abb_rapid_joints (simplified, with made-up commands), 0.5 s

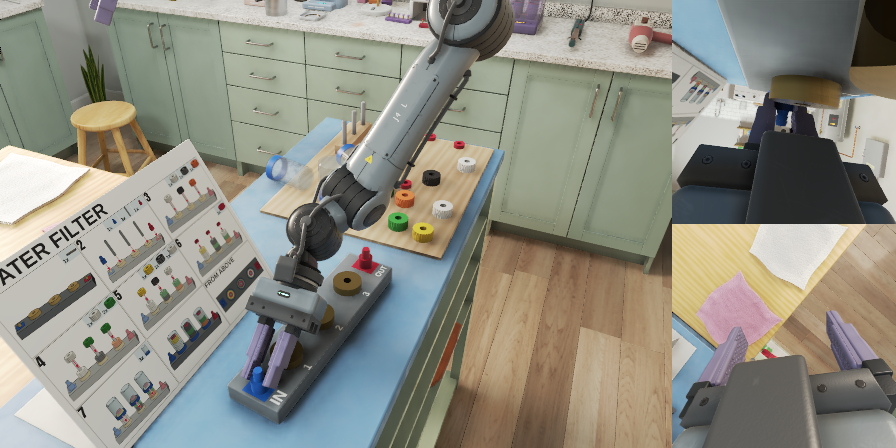R joints -8 3 12 128 23 -92 -17, 429 -382 353, 46 -14 -88, -29 -96 0, 94. L joints 30 21 -79 37 23 -30 -92, 595 350 51, 75 33 -58, -40 92 0, 22. Torso joints 756. Base. Camera 839 780 638, -54 -61 -58, -74 67 -1
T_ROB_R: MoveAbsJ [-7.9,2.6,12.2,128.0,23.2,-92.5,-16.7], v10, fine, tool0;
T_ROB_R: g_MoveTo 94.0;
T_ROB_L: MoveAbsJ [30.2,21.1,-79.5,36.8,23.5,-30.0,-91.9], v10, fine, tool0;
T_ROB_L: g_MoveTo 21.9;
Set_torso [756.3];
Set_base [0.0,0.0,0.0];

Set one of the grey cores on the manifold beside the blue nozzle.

T_ROB_R: MoveAbsJ [-8.0,2.5,12.2,128.0,23.2,-92.4,-16.8], v10, fine, tool0;
T_ROB_L: MoveAbsJ [30.2,21.3,-79.4,37.3,23.8,-30.1,-92.0], v10, fine, tool0;
T_ROB_L: g_MoveTo 38.9;
Set_base [0.1,0.1,0.0];
